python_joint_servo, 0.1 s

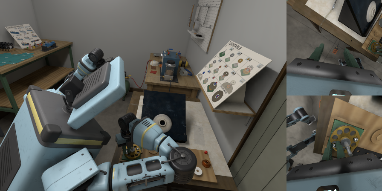R joints 134 34 -91 134 97 -88 23, 357 -107 60, -1 0 -100, 97 -24 -1, 15. L joints 122 52 -38 115 93 -115 35, 484 272 280, 38 -19 -91, -42 -91 1, 65. Torso joints 261. Base. Camera 26 -569 756, 58 64 -51, 77 -63 8
right.servo_j([2.333, 0.599, -1.594, 2.334, 1.695, -1.531, 0.397])
right.gripper.move(0.015)
left.servo_j([2.125, 0.900, -0.662, 2.002, 1.625, -2.007, 0.610])
left.gripper.move(0.065)
torso.move(0.261)
base.move(0.000, 0.000, 0.000)

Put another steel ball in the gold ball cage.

right.servo_j([2.323, 0.595, -1.606, 2.338, 1.672, -1.529, 0.405])
right.gripper.move(0.019)
